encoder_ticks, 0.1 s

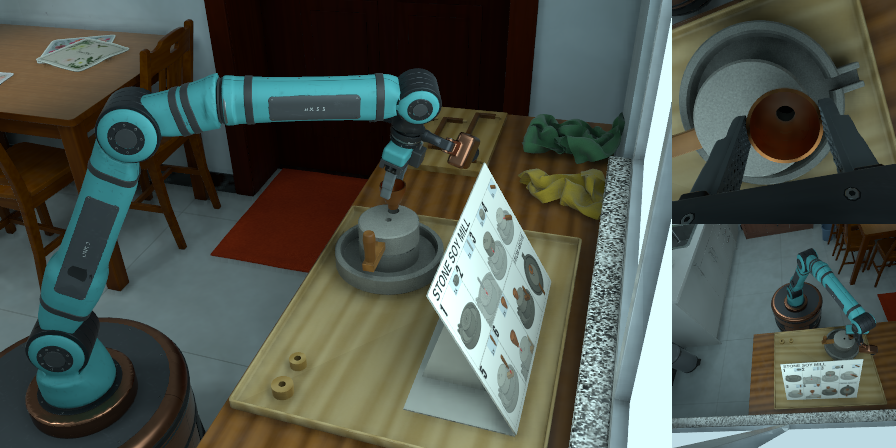R joints -27 23 70 10 99 29, 737 391 964, -28 5 -96, 3 100 5, 54. Camera 1247 -832 1759, -39 73 -56, 90 43 -7
1738,2312,2844,2163,3179,2382,54

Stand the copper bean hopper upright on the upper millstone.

1738,2313,2844,2162,3178,2382,50
